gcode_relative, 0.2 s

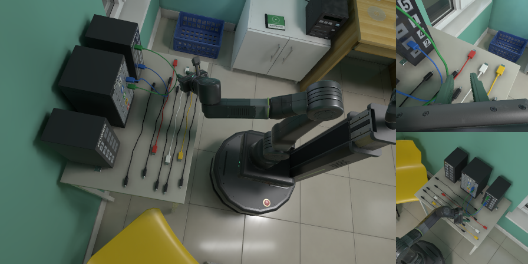R 548 -150 896, 49 -60 -63, -78 -63 0, 30. Base. Camera 486 435 1754, -4 -37 -93, -98 -17 11

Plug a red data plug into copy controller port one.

G91 G1 X0.7 Y-33.1 Z-15.4 A0.1 B0.0 C-7.6 S29.6
